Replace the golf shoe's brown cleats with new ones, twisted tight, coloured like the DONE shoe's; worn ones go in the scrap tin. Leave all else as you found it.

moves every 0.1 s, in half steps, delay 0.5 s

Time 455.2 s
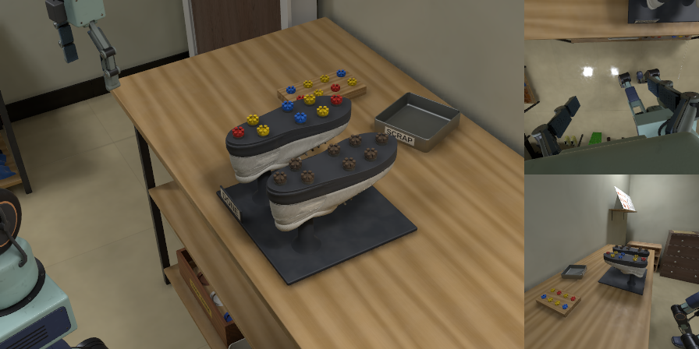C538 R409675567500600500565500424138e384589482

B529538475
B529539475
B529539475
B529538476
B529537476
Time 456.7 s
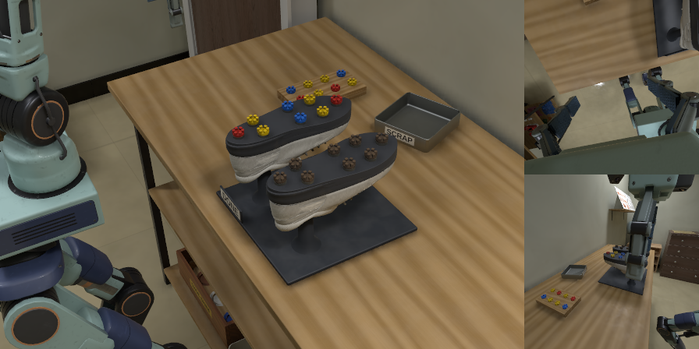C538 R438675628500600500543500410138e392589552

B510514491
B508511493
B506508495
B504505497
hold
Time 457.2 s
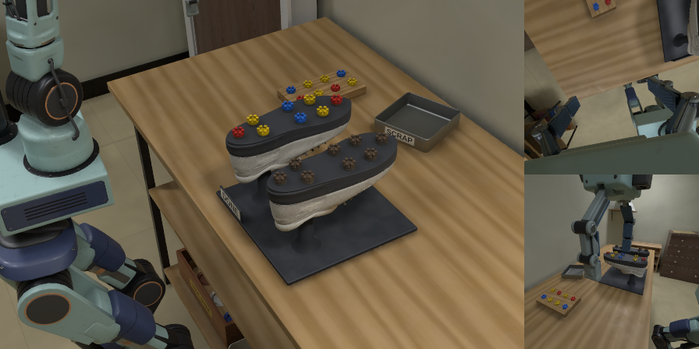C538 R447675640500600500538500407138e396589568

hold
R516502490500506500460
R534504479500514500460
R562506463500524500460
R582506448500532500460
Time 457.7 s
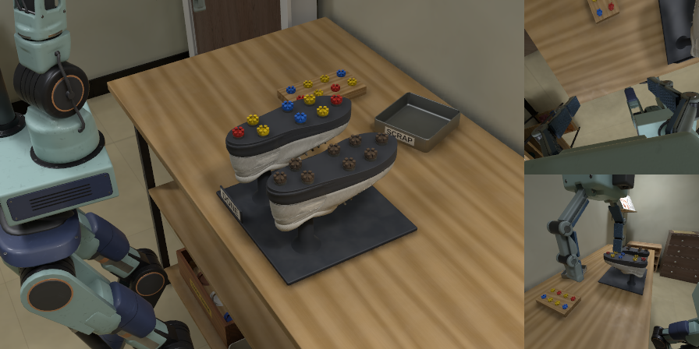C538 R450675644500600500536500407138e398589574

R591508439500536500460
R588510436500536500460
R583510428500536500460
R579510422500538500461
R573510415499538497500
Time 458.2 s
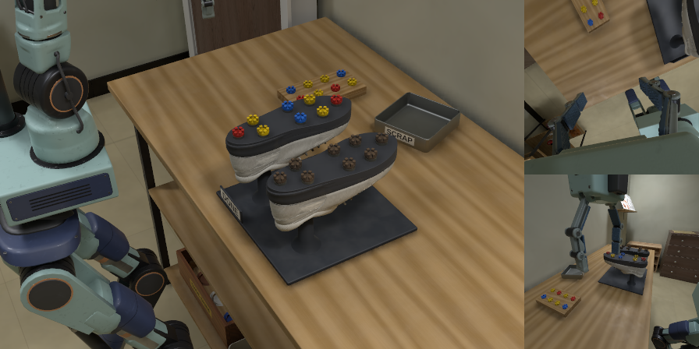C538 R459676638500600500524500403106e400589574

R569510411499536497500
R560512407498536499500
R554512404500538500500
R548512403501536498500
R541510400499536497500
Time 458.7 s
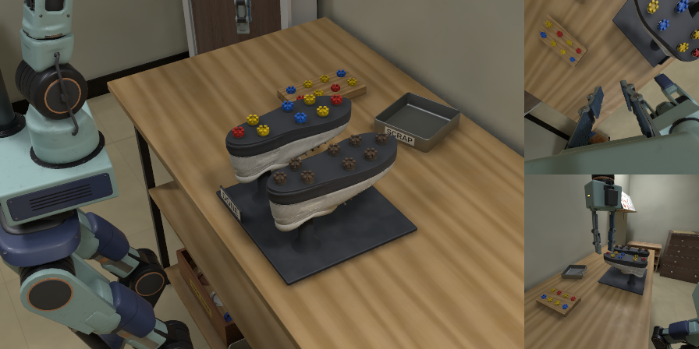C538 R482679618499600500489500401034e407591575

R535512397498538499500
R532512396498536499500
R525512390500536500500
R519514390500538500500
R511514392498536499500
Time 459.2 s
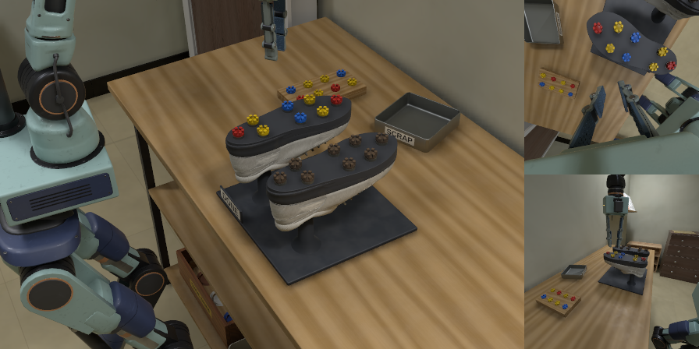C538 R497682592500600501456501410031e413592573

R503514391498536499500
R492514390498538499500
R483516390498538499500
R475518393500536500500
R470518400500536500500
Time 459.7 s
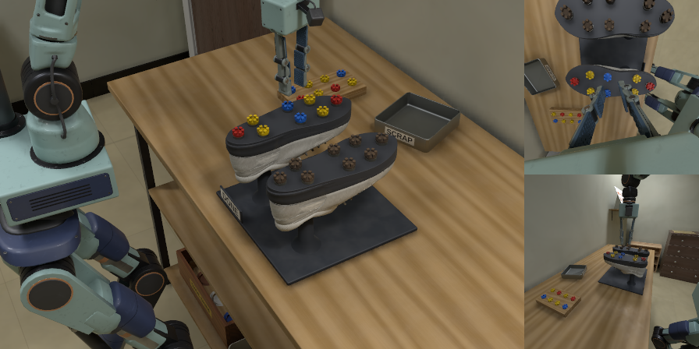C538 R504685563500600501427500431031e419593569

R470522408498534499500
R476526424498528499500
R485528453499518502500
R493526477499510502500
hold
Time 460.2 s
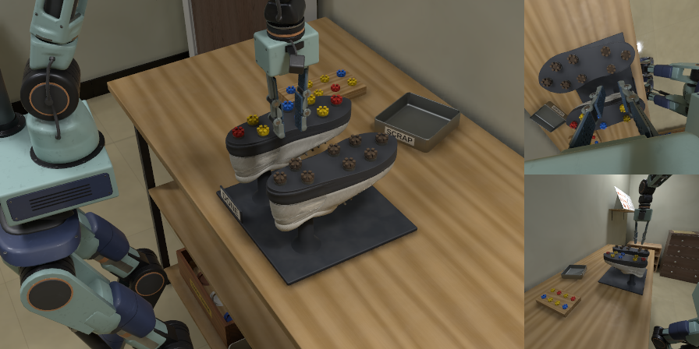C538 R500690533500600501408500460031e421594563

R500504500
hold
hold
hold
hold
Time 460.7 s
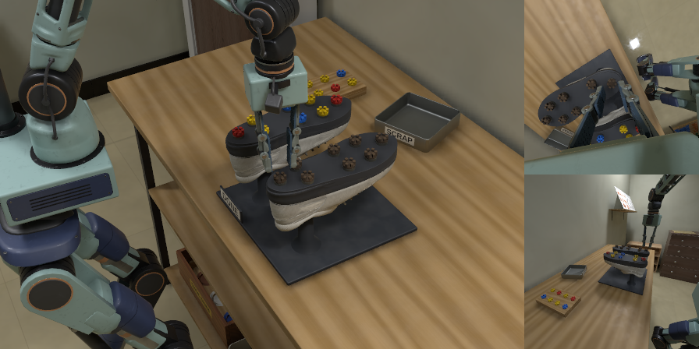C538 R495696519500600501402500479031e424595560

hold
R501508498
R500518496498502499500
R500526496
R499524497
R501518498
R500512500
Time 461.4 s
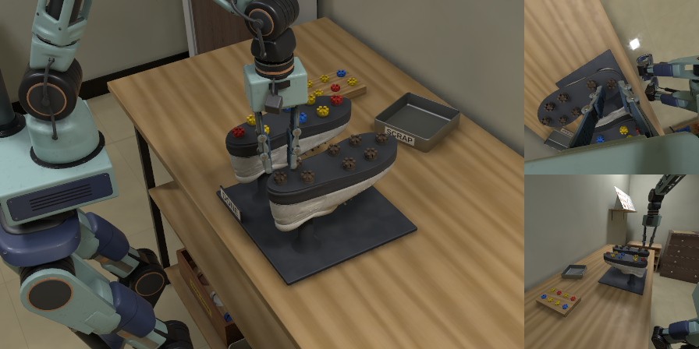C538 R495697519500600500402500478031e424595560

hold
hold
R500500500500500500469
hold
hold
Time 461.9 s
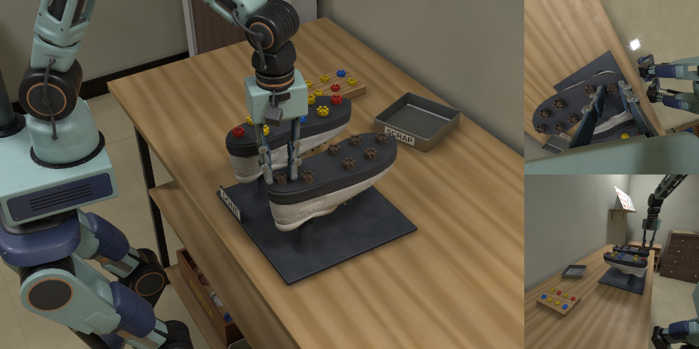C538 R495702518500600500402500479031e426596560

hold
hold
hold
hold
hold
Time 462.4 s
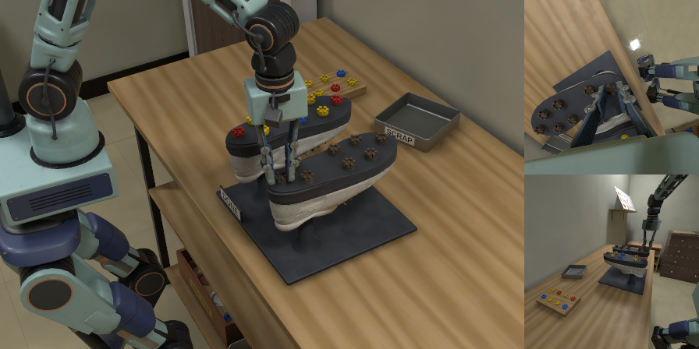C538 R495703518500600500402500479022e426596560

R500500500500474500500
R500498500500448500500
R500498500500424500500
R500498500500408500500
R500498500500400500500
R500498500500400500500
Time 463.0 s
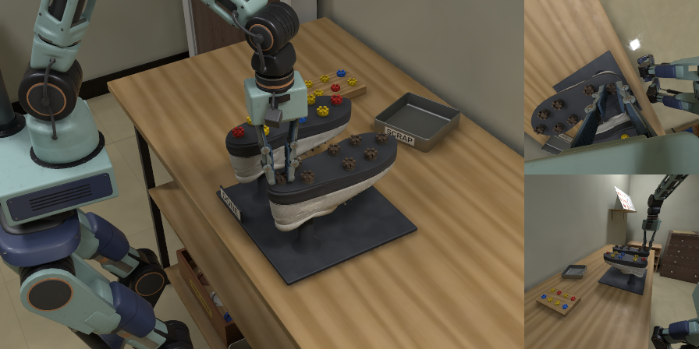C538 R495703518500600500403500477021e426596560

R498498499500400500500
R498498499500400500500
R498498499500400500500
R499496497500400500500
R499496497500402500500
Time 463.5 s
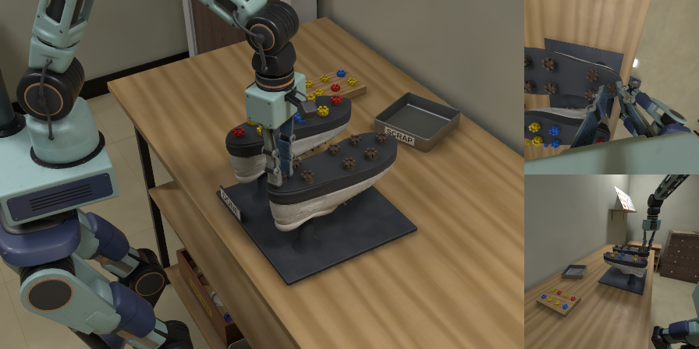C538 R495703518500600500448500415021e425596557

R499496497500400500500
R499496497498398499500
R499496497498400499500
R499496497500400500500
R500496496500400500500
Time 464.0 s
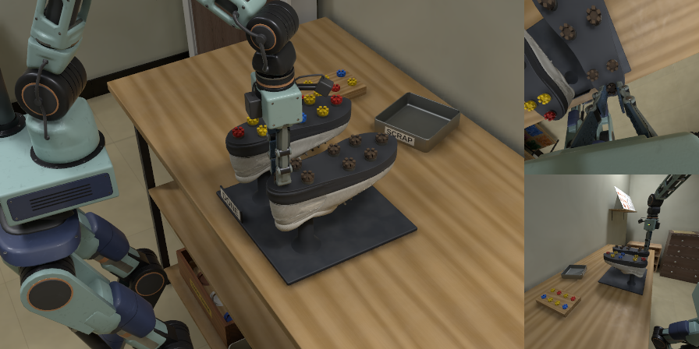C538 R496702519500600501538500407021e423595553

R500496496500400500500
R500496496499404497500
R500496496499422497500
R500496496498442499500
R502494496500468500500
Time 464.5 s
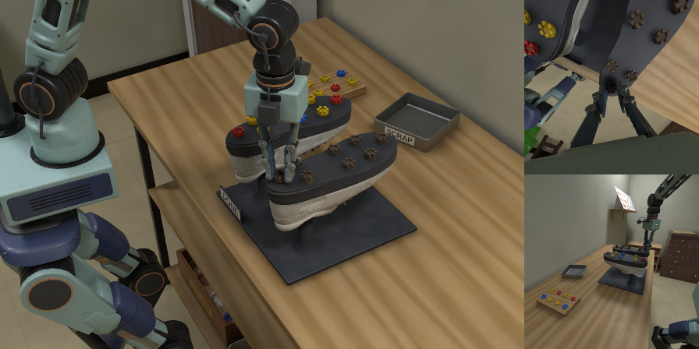C538 R495702519499600501597501476021e422595551

R500490500
R499492502
hold
hold
hold
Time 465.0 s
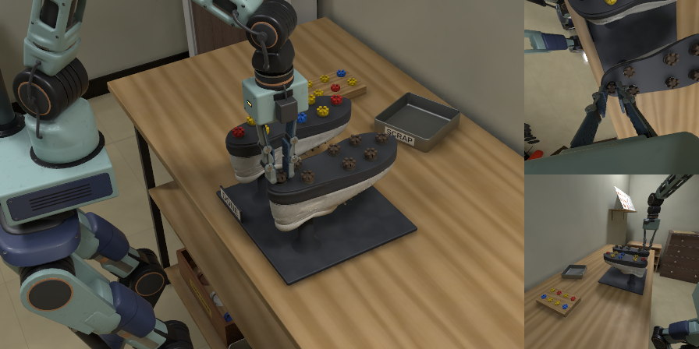C538 R495701518500600500589500546021e421595548

R505484504500502500500
R513468515501506503500
R532464544505514504500
R552474569509520504500
R564482584509524504500
R567488587510524502500
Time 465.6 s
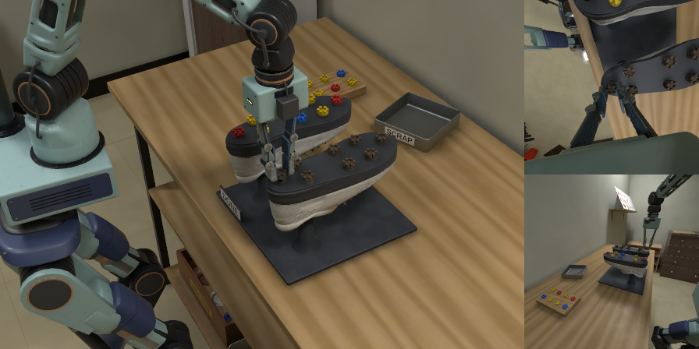C538 R495700518500600500588500547021e420595548

R566494589511524501500
R566496589513526502500
R566496589513526502500
R566498589511524501500
R568498590511524501500
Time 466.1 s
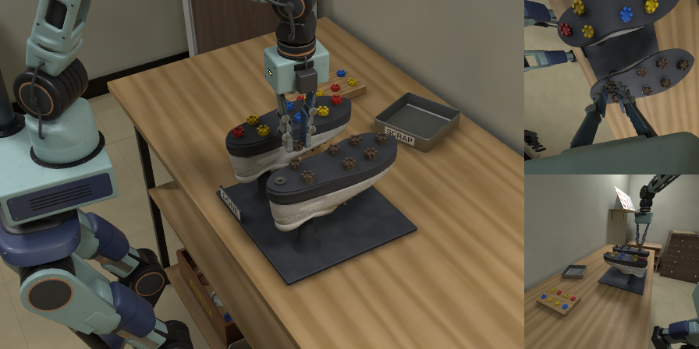C538 R506693532497600505594501534021e426597550

R566498589512526499500
R566502589512526499500
R565508591512526499500
R565518591511526496500
R565526586511524496500
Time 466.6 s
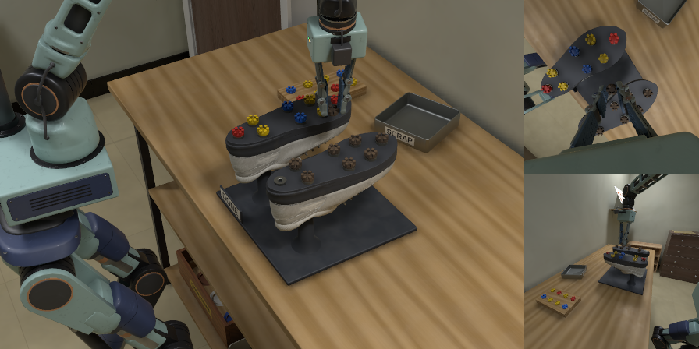C538 R524691556498599516599501511021e440604554

R562532585511524496500
R561542582511526496500
R560550579512526494500
R557558576512526494500
R554564572512526494500
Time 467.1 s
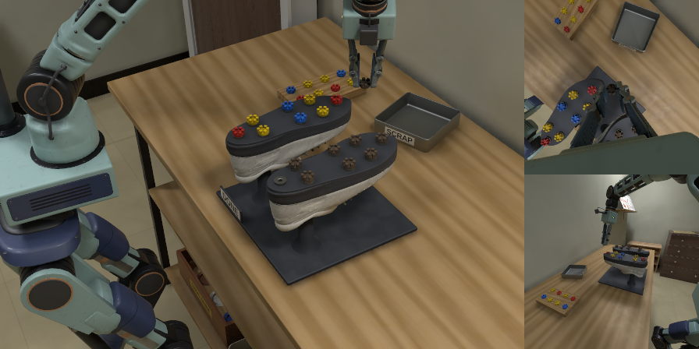C538 R542693580502597525599501487021e453615560

R553566571510524494500
R553566571510524494500
R553568570508526493500
R553572570509526491500
R551570566509524491500
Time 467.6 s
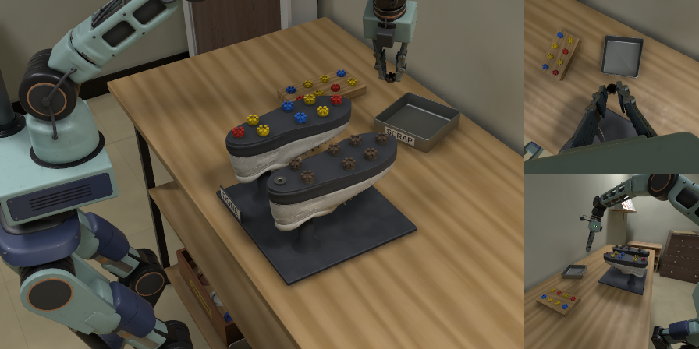C538 R558705603511594533593501465021e463628568

R543566558508522493500
R536562546506520492500
R523548526505514494500
R511532510503510495500
R504514500
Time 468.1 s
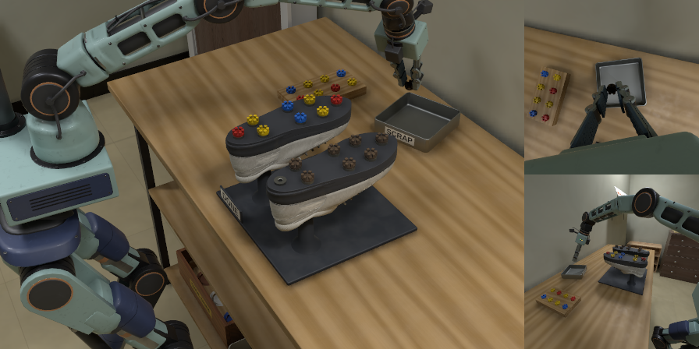C538 R572724623524590536583501444021e471644578

hold
R501500498
hold
R500502500
R500512500
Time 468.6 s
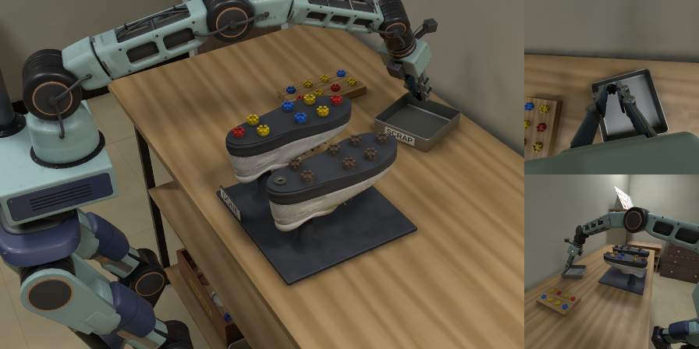C538 R579738633534587537573500432021e473656585

R500524500502498501500
R501538503502496501500
R501546503500496500500
R501540503
R501524503500498500510
R500510500500498500509
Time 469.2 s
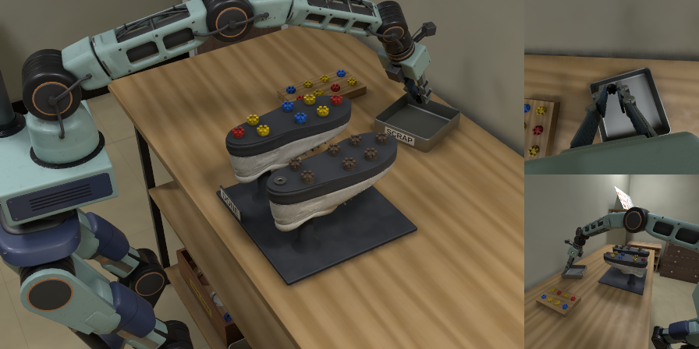C538 R579740633534587536573500432021e473656585

hold
hold
hold
hold
R497482501
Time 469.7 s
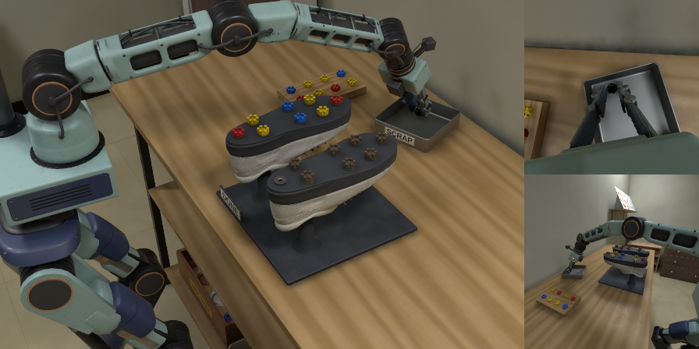C538 R579749634533587538575500434029e475664585

R492464503
R470446517493502506500
R444442533488504512500
R422450547482504516500
R407470551480504519500
R403486556479506521500
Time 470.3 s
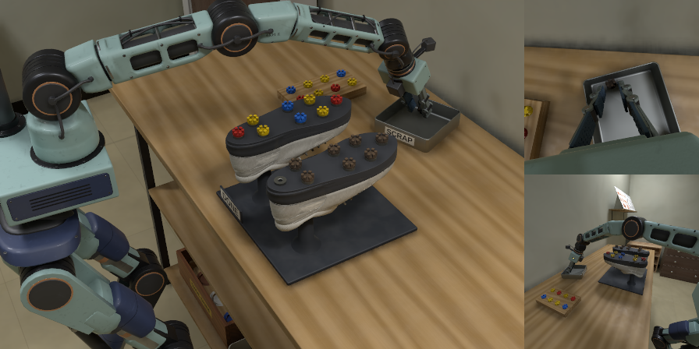C538 R579748634533587538575500434031e475663585

R404492554478506523500
R401494555478506523500e464500567
R405494555479504521500
R412500551482504520500
R428510541483504516500
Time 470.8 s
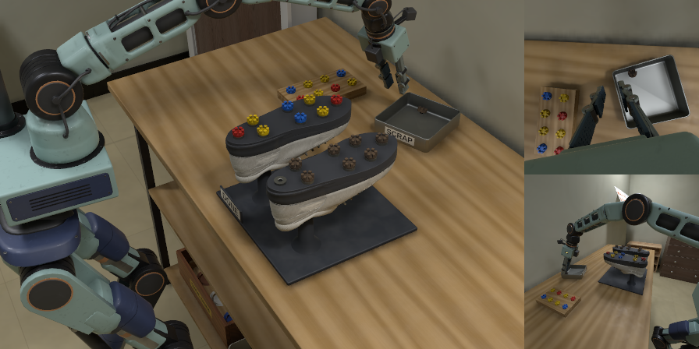C538 R564736643525593527573500432031e467647594

R455520525488502512500
R479524512494502508500
R495516502497502505500
hold
hold
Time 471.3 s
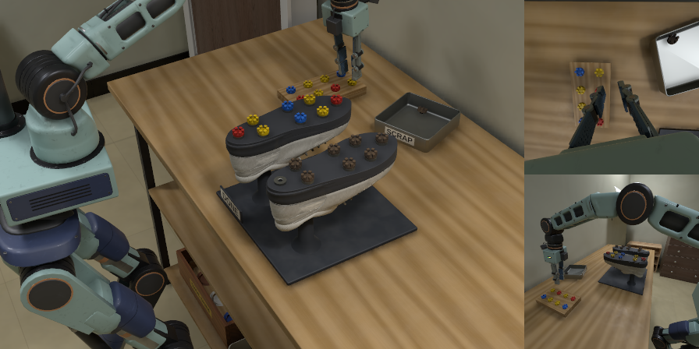C538 R538734657508599508569500428031e458646610

hold
hold
hold
hold
hold
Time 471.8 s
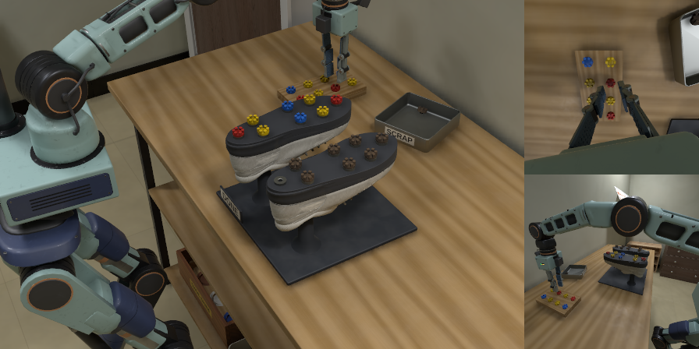C538 R532738661501600501568500426031e458652614

hold
R502500501
hold
R502500501
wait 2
R501512503
R502524505
R502534505
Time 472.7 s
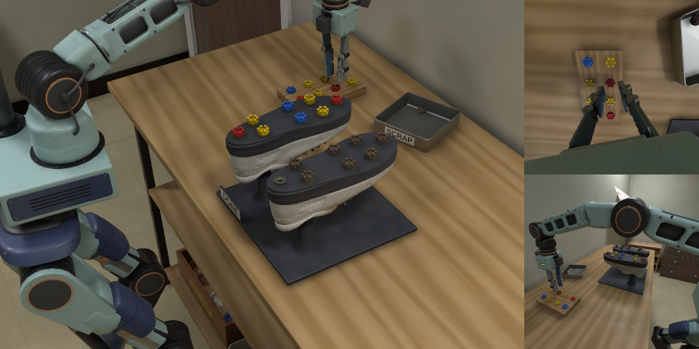C538 R532738661501600501568500427031e458653614

R501532503
R499524502
R500516500
hold
hold
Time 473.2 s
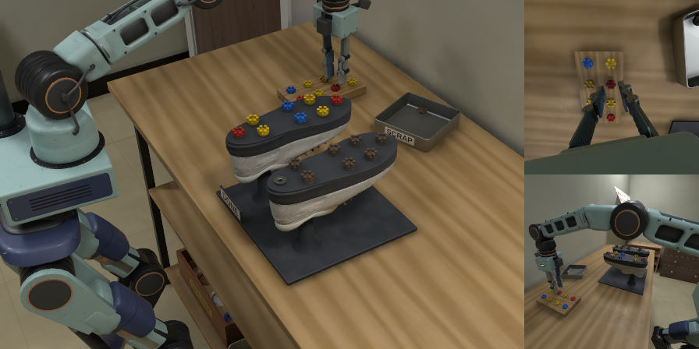C538 R533740662501600501568500427031e458655615

R500498500500500500469
hold
hold
hold
hold
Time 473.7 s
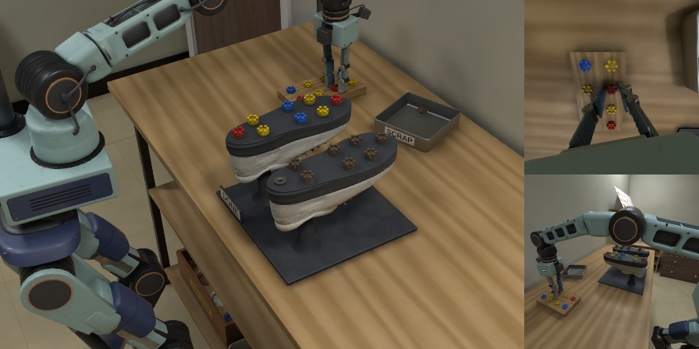C538 R533746662501600501568500427031e459658615

hold
hold
hold
R499484497
R497464492
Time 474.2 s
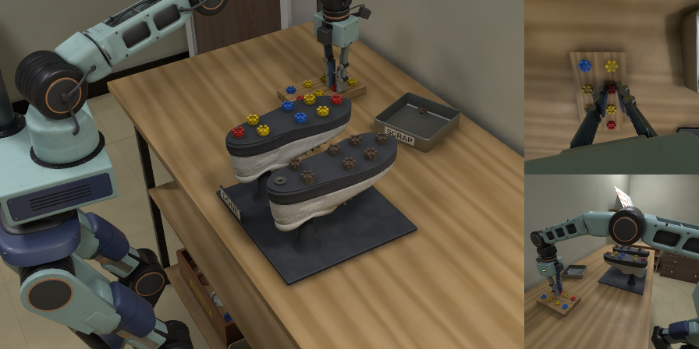C538 R533746662501600501568500427022e459658615

R492438470500498500500
R487426447500496500500
R482420432500494500500
R478426425499494502500
R480432422499494502500
R479432417
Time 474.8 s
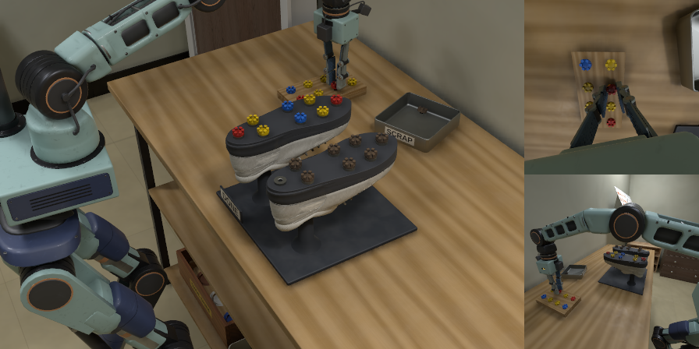C538 R533742661501600501568500427021e458655615

R477434418497496501500
R479434419497494501500
R479434417499494502500
R479436415499496502500
R478442410499496502500
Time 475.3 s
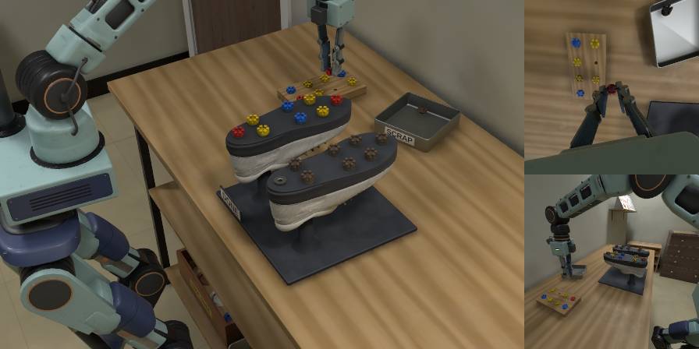C538 R528722643502600502571501430021e451628604

R477448409497494501500
R476456405
R476464402499496502500
R475472399499494502500
R475480399500494500500
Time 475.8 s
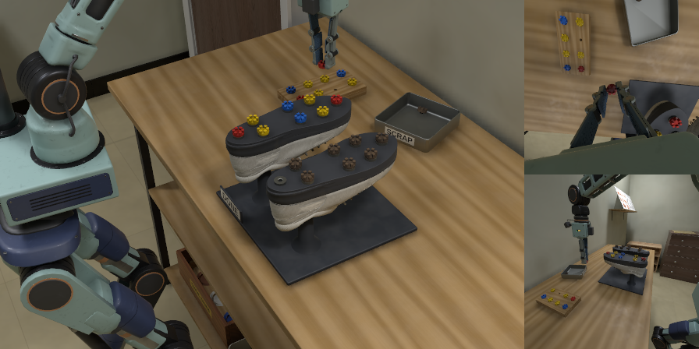C538 R522704621501600502574500433021e441610591

R474488397500496500500
R474494395499496502500
R475498395497496501500
R474500397497494501500
R474502397500494500500
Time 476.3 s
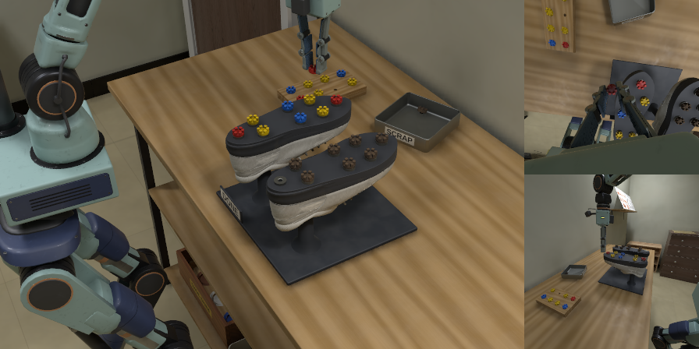C538 R515693595501600502577500437021e431600578

R473502394500496500500
R473502394500496500500
R474500395497496501500
R474502395497496501500e499500484
R475504399500494500500
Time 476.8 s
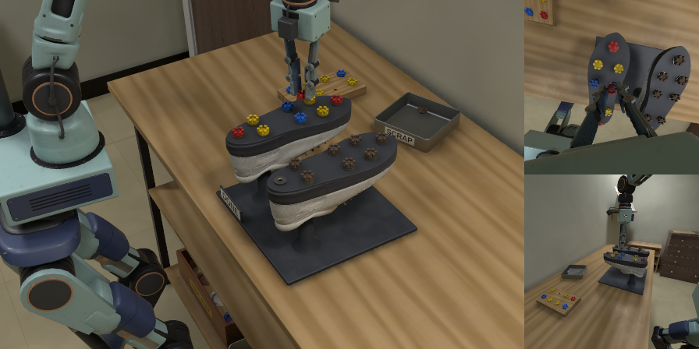C538 R508691566501600502580500441021e423595568

R476504407500494500500
R479504419
R486506445497498501500
R492508470
R497506488
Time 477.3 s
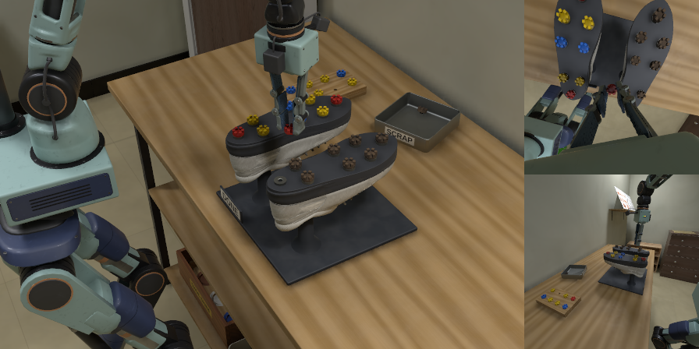C538 R501691537501600502583500444021e420594561

R498502495
hold
hold
hold
hold
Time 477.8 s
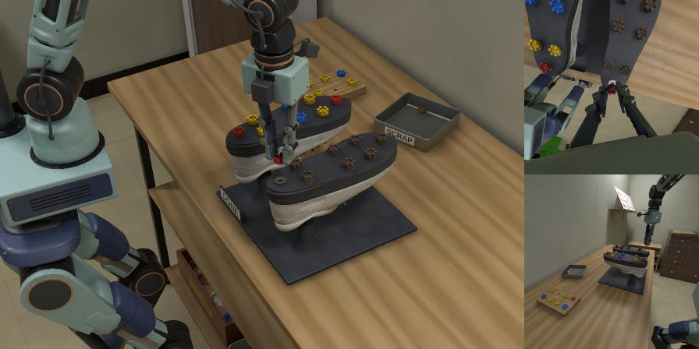C538 R496693519501600502585501447021e421594557

hold
R502512501
R502526501
R502534501
R501534503
R499526502
R500516500
R500508500
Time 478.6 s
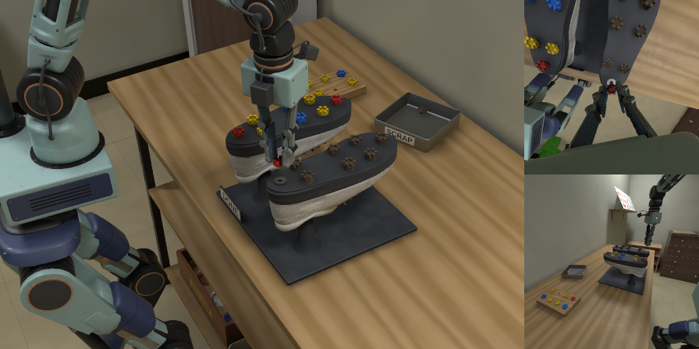C538 R496694519501600501585500447021e422595557

R503508499501502498500
R503504499500516500500
R503504499500530500500
R503504499500536500500
R503504499500538500500
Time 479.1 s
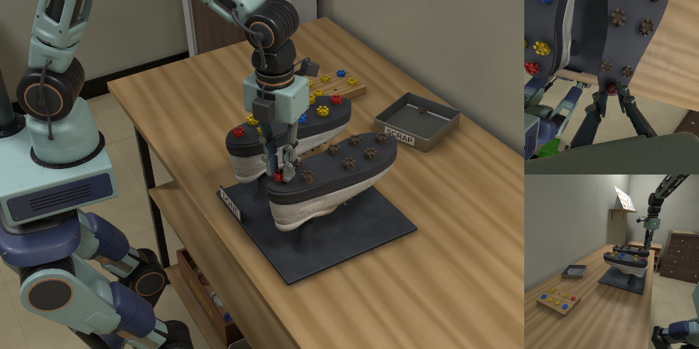C538 R495701519500600502585501447022e425596557

R503504499500540500500
R503504499500540500500
R503504499500540500500
R503504499500538500500
R501504498499540502500
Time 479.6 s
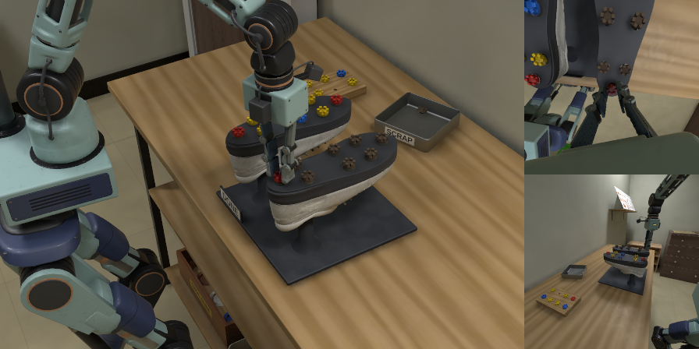C538 R496702519501600501574500432021e425596557

R499502497498540504500
R499502497498546504500
R499502497499558502500
R499502497500574500500
R498502499502590501500e511504519
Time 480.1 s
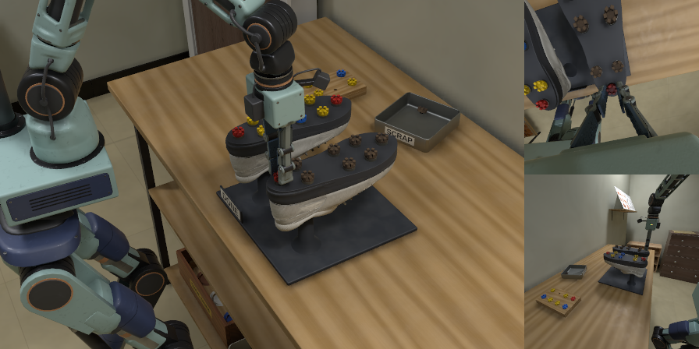C538 R496702519502600501545500411021e425596559

R498502499501596503500
R498502499501598503500
R498502499502598501500
R500502500500596500500
R499502502500596500500
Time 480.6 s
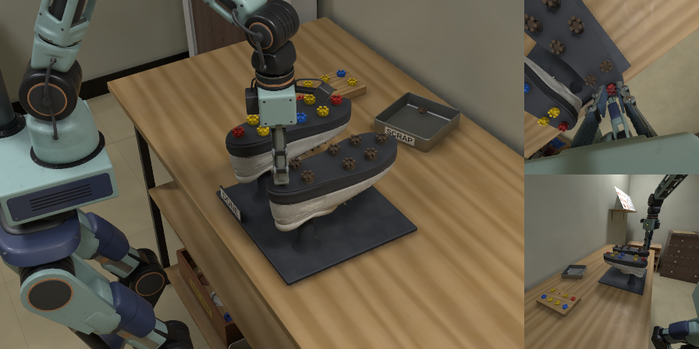C538 R496702519501600500496500400021e426596561

R499502502500598500500
R499502502502596501500
R501504503502596501500e520514527
R501504503501596503500
R502504501499592502500
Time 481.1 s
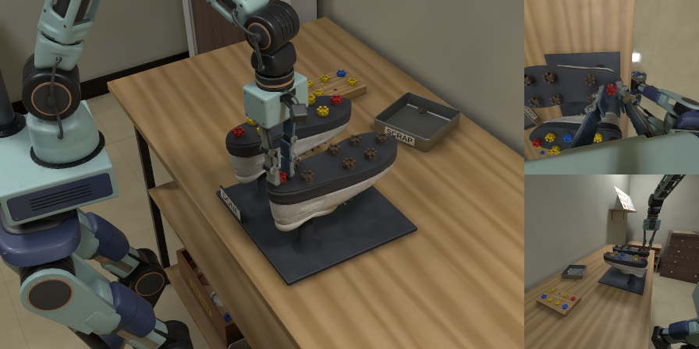C538 R495702518500600500419500441021e429598566

R502502501500576500500
R504502502500556500500
R504498502500530500500
R504496502500512500500
hold
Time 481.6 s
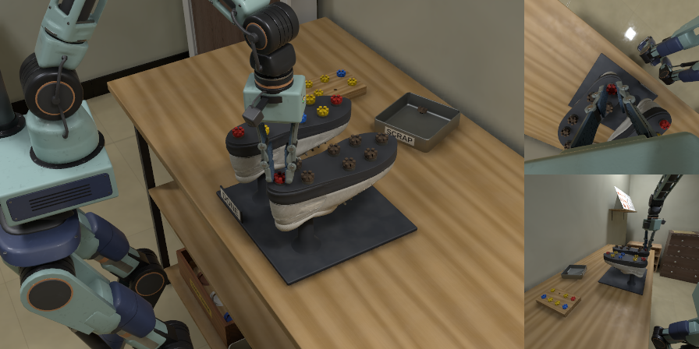C538 R495702518500600500404500528021e433600572

hold
R504496502500502500510
R504496502500502500509
hold
R501498498
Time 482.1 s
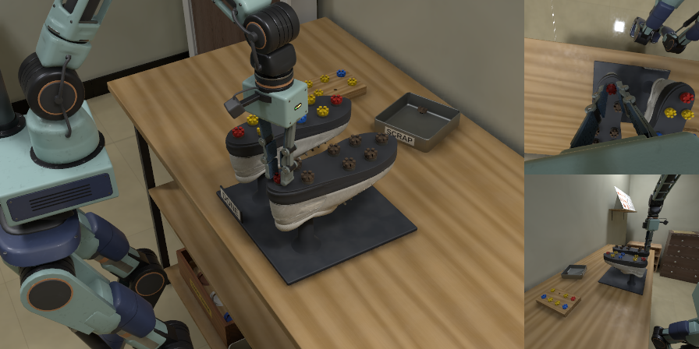C538 R495702518500600499424500565022e435602576

hold
hold
hold
R503486504500502500500
R507472512500504500500
